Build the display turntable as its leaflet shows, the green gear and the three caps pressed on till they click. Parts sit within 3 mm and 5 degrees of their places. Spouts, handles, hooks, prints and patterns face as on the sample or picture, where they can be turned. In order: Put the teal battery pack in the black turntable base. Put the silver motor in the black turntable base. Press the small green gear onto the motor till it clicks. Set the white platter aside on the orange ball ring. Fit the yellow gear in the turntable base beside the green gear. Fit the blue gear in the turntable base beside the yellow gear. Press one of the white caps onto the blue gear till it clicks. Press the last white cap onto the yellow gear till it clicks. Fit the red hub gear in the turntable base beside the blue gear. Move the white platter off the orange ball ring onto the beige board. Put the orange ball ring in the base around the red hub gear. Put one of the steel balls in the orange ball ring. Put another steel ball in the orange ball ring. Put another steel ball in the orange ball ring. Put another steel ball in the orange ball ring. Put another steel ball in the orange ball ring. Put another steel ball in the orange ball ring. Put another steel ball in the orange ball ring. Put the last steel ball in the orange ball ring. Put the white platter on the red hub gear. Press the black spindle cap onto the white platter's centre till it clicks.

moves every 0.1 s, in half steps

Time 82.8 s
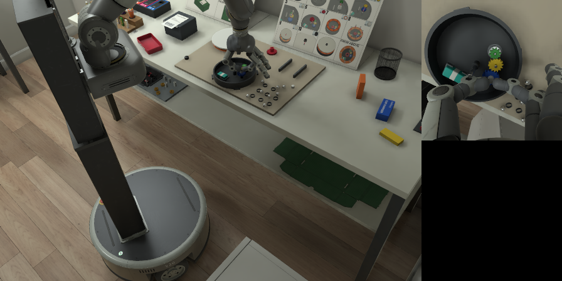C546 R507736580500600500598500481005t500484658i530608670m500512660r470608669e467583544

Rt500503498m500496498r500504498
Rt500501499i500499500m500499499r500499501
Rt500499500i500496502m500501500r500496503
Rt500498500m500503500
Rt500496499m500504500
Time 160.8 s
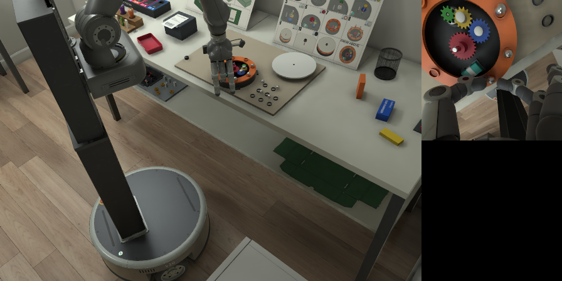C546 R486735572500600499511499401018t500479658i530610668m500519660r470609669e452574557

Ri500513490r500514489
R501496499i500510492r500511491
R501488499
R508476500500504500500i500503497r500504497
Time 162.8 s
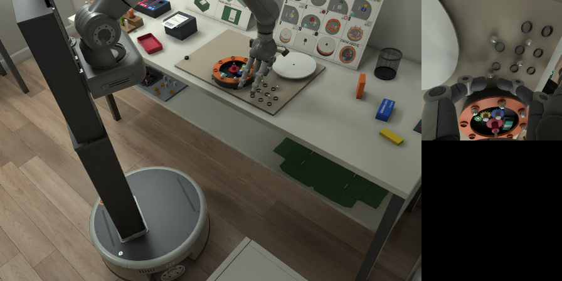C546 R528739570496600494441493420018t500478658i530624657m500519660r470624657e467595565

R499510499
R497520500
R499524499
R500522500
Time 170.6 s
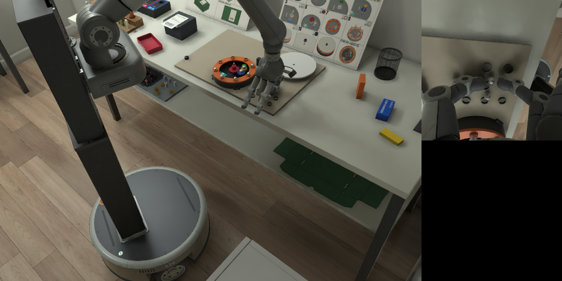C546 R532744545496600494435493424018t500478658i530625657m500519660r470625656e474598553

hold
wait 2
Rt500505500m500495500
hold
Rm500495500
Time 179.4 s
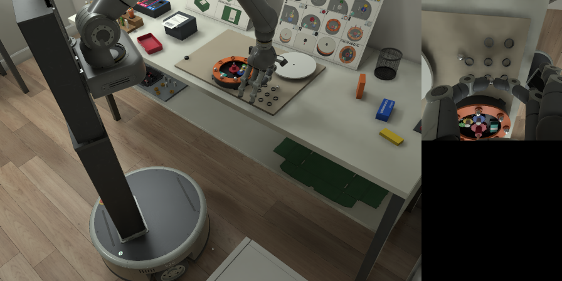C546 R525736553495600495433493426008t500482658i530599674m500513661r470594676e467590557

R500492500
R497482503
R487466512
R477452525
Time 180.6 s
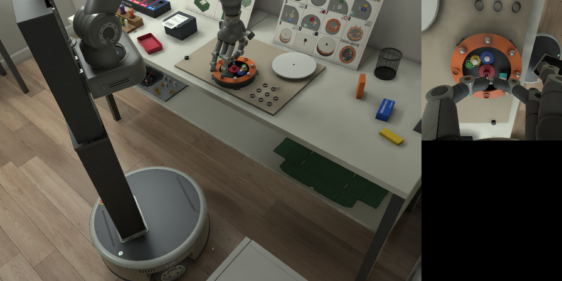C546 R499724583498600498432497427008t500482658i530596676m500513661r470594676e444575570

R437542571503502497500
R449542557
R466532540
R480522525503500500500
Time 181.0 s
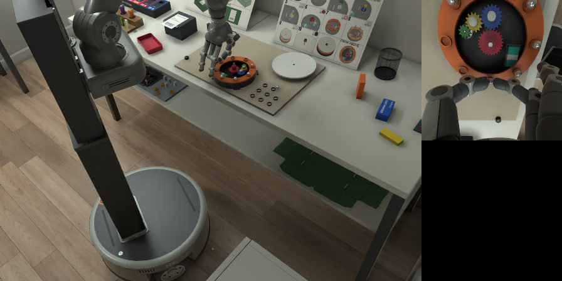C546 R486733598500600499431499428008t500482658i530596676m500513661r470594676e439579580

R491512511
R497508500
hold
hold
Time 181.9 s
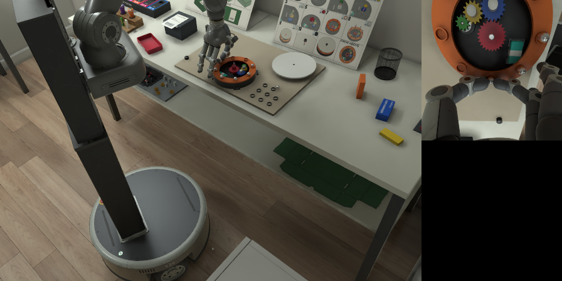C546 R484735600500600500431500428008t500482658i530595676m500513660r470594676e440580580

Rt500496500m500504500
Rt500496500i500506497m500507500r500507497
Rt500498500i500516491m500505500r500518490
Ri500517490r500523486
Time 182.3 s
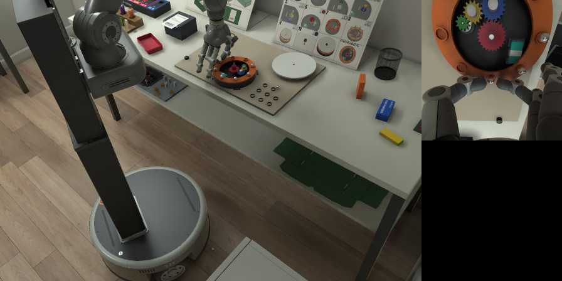C546 R484735600500600500431500428018t500478658i530602673m500519660r470601674e440580580

R500498500i500516490r500518488
R500492500i500512491r500513490
R503484497500498500500i500511491r500509493
R513470490500494500500
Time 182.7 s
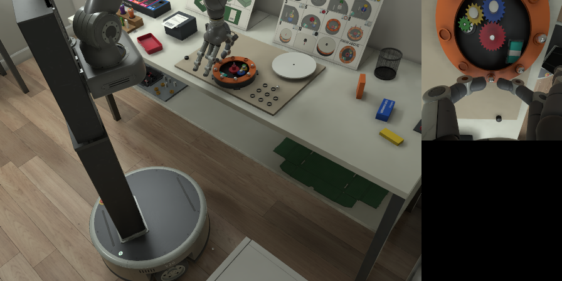C546 R485734600500600500431500428019t500478658i530620661m500519661r470621660e439579579

R526462481499490501500i500505496r500504497
R546470467499480501500e521488467
R563484456499472501500e541500461
R578494445499468501500e549510462
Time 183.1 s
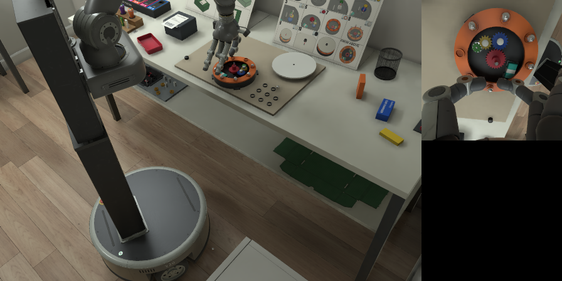C546 R496727591499600499445499417019t500478658i530625657m500519661r470625657e443576573

R586498440497466503500e555516462
R588500439496464501500e555520459
R587500437497462500500e552522459
R587502437499462501500e551524460
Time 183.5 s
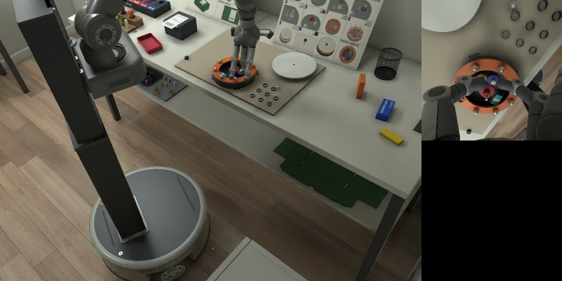C546 R515727578498600496471496404019t500478658i530624657m500519661r470625657e455581564

R587506437497464500500e553530460
R586520440497464500500
R582532441497464500500
R574540447499470499500
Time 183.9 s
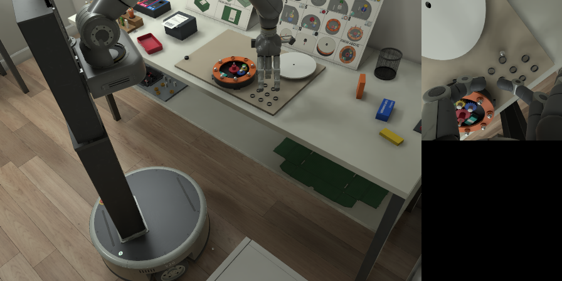C546 R534732564499600494498494400019t500478658i530624657m500519661r470625657e468589556

R561540456499476499500
R542530471499482499500
R524520485500490497500
R510508493500496497500
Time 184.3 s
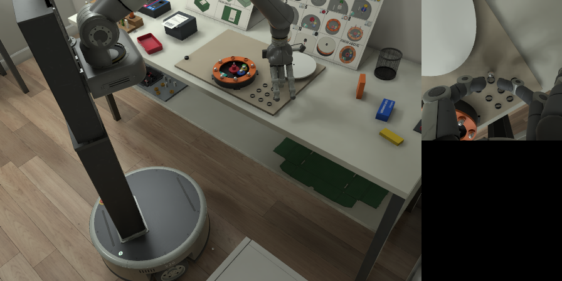C546 R543738559500600493510493401019t500478658i530624657m500519661r470625657e475598551

hold
hold
hold
R499510501
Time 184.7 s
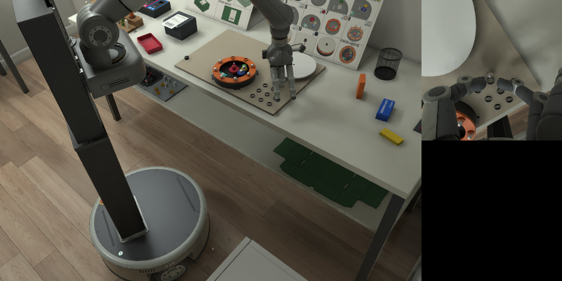C546 R543738559501600493510493401019t500478658i530624657m500519661r470625657e475598551

R499520501
R500524500
R500522500
R500518500
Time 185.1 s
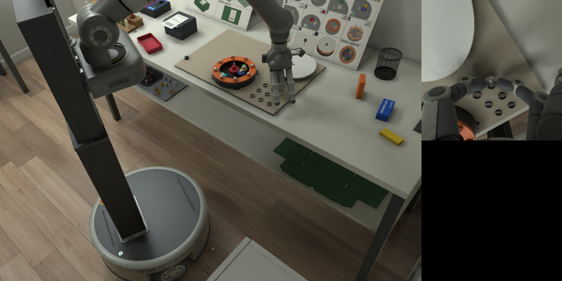C546 R542744559500600493510493401019t500478658i530624657m500519661r470625657e476601552

R501510501
hold
hold
hold
Rt500505500m500494499
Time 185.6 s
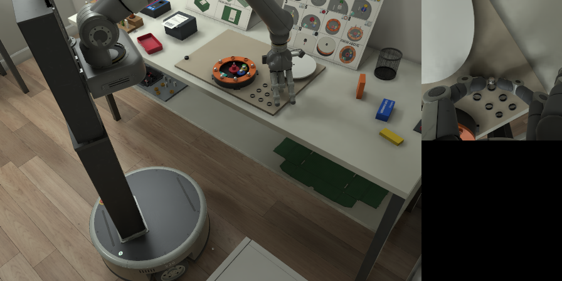C546 R543744559501600493510493401019t500478658i530624657m500519661r470625657e477602552

hold
Rt500505500
Rt500504500m500495500
Rt500503500m500495500
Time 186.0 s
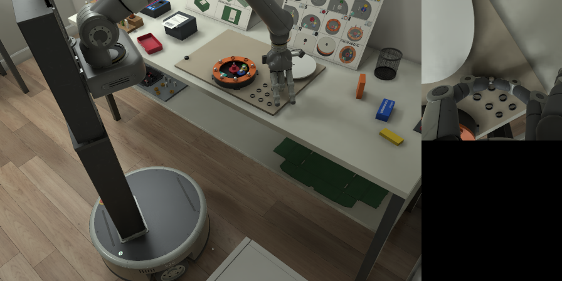C546 R543744559501600493510493401008t500483658i530624657m500514660r470625657e477602552

Rt500499499m500499499
Rt500501498i500498502m500496497r500497503
Rt500502497i500493506m500495496r500493506
Ri500492507r500493506
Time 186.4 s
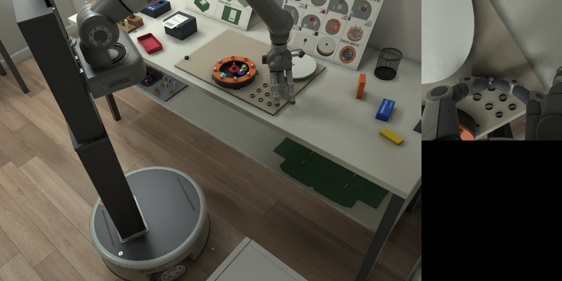C546 R543744559501600493510493401008t500482658i530621660m500513659r470621661e477602552

R500496500t500504498i500492507m500495498r500492506
R500490500i500492506r500492506
R500486500i500492506r500492506
R500482500i500493505r500492505
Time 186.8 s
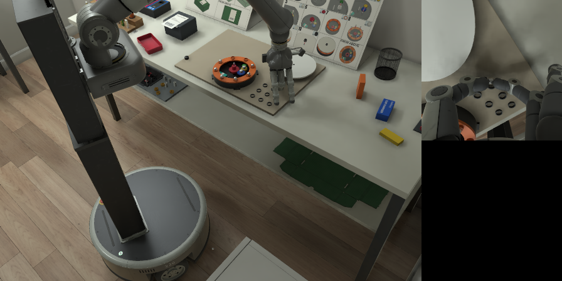C546 R543742559501600493510493401008t500482658i530612668m500513660r470612667e476601552

R499480499i500494504m500494497r500492505
R499480499i500497502r500492505
R500480500i500498501r500492505
R500482500i500498501
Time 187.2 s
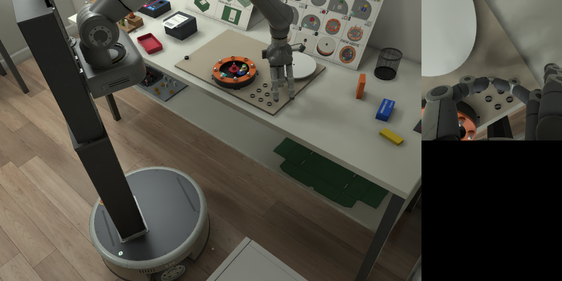C546 R543738559501600493510493401008t500482658i530607671m500513660r470602673e475598551

R500488500
R500494500i500497502
hold
hold
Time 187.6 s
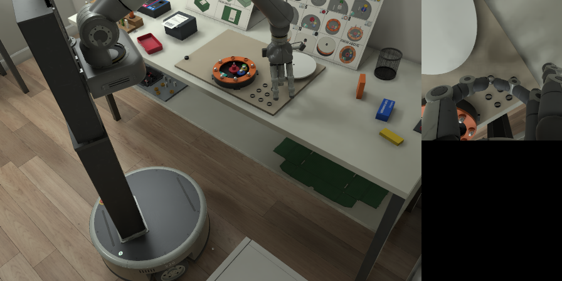C546 R542737559501600493510493401008t500482658i530604673m500513660r470600675e474597551

R500490500
R497480503500498500500i500501499
R490466512500492500500
R479458528501486501500
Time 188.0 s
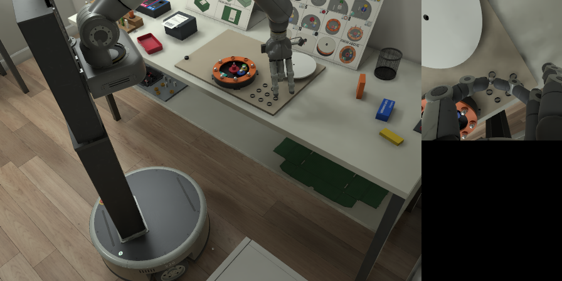C546 R541731561501600493514493401008t500482658i530604672m500513660r470600675e472594551

R465460550503476500500i500498501
R453472570503464500500
R441486583503456503500i500496502e473472512
R435496592503454503500
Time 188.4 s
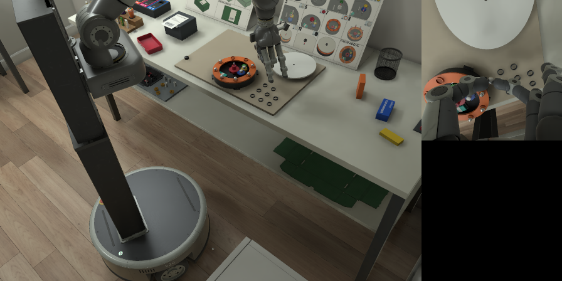C546 R532726574502600496537495407008t500482658i530602673m500513660r470600675e466586554

R434508593503452503500
R435516592506452503500t500503499i500497501
R443528582504458504500
R454534565503466503500i500497501
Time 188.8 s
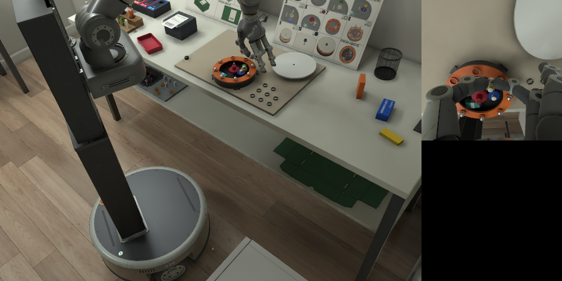C546 R516731596500600499570499428008t500482658i530598675m500513660r470600675e462586560

R469530546503478503500t500504498i500496501m500494497
R481522526501486501500
R491514511
R498508504
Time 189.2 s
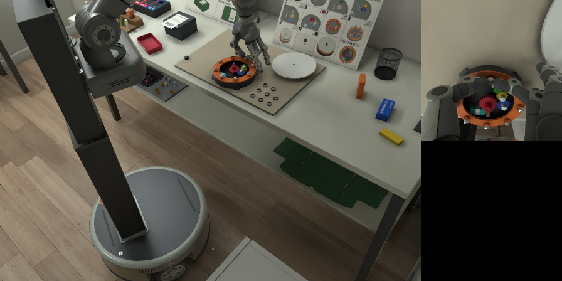C546 R513735601500600499576500435008t500482658i530594676m500513660r470600675e463589564

hold
hold
R500500497
hold
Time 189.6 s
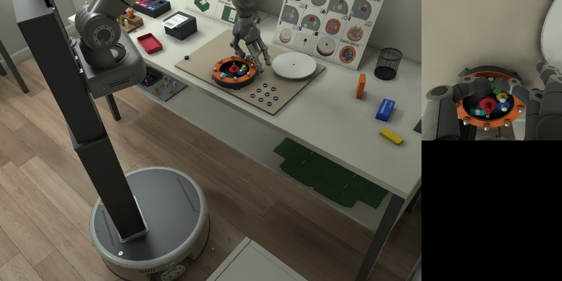C546 R513735601500600500576500435008t500482658i530594676m500513660r470600675e463589564

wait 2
Rt500502499m500497498
Rt500501500m500499500
Rt500498500m500502500
Rt500497500m500503500
Rt500496500m500504500
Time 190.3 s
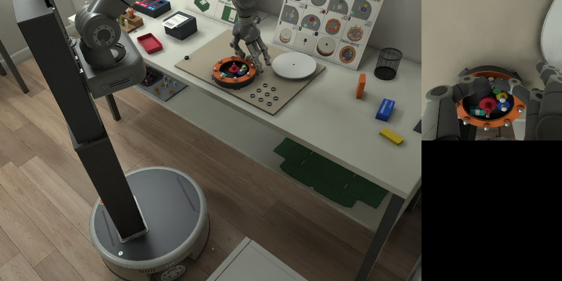C546 R513735601500600500576500435010t500481658i530594676m500514660r470600675e463589564

Rt500499500i500514493m500504500r500512493
Ri500520489r500518488
Rr500517488
R500496500i500518488r500510492
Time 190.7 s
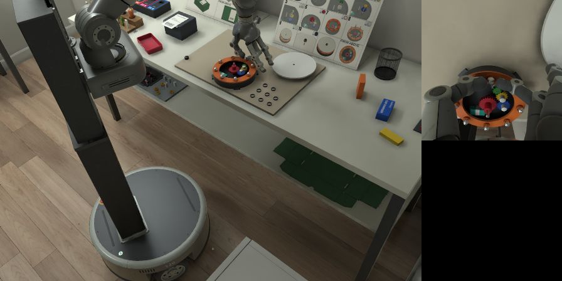C546 R513735601500600500576500435015t500479658i530611667m500518660r470613667e463589564

R500488500i500511492
R499474496500498500500i500509493
R498458486500494500500i500504496r500506495
R497450470501486499500r500504496
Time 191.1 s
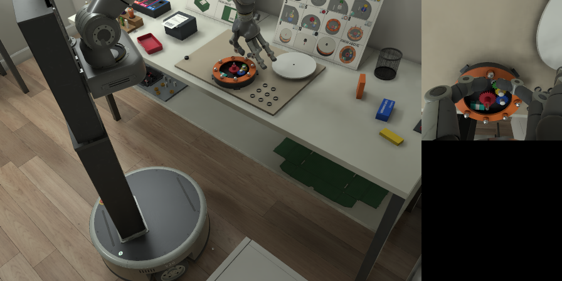C546 R513730600500600500577500436015t500480658i530623659m500518660r470615665e461585562

R493456452500478497500r500505496
R489468433497472494500i500501499r500505496
R484484419496468493500
R483494409496466490500r500505496e484464451
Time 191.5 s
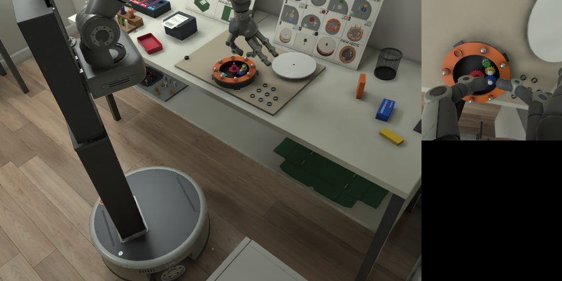C546 R511723588504600499587496450015t500480658i530624657m500518660r470619662e457576553

R484498405496466484500r500505495
R484500405498466483500
R483500406498466483500r500504496
R483500403499468482500
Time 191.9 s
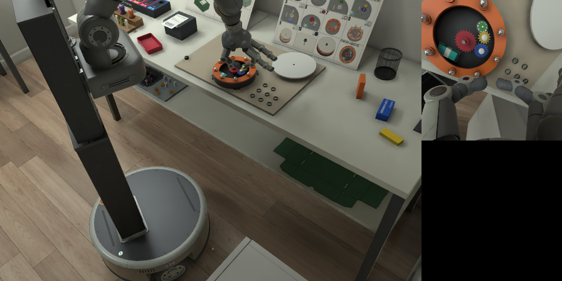C546 R507723565517598500596483479015t500480658i530624657m500518660r470620661e452568543

R483502403501468480500
R483502403502468482500
R484502405503468483500
R484510405503468483500r500505496
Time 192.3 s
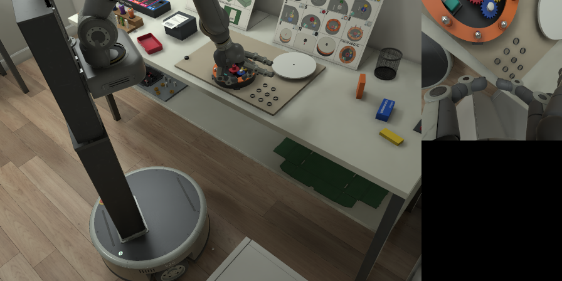C546 R504723546529595507596471500015t500480658i530624657m500518660r470621660e449564534

R484522402505468482500e528516454
R484536405506468483500e548536443
R484552405509468483500r500501499e566556427
R487562402510468485500e574576410
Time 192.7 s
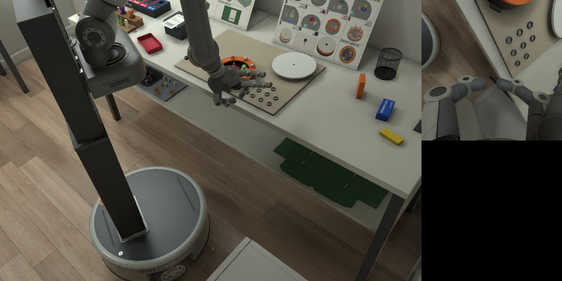C546 R500730523539590521587457524015t500480658i530624657m500518660r470625657e459572522

R487570402510468485500
R485576412512468486500
R486578425515468486500
R490574440515468486500
